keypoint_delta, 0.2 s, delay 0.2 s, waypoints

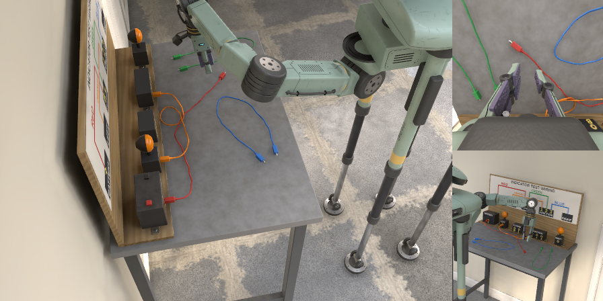R -99 1034 1202, 13 99 2, 16 0 -99, 28. Base. Camera 1963, -3 78 63, 100 3 0

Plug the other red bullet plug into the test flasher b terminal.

R523504504476500507516500524 B500500500
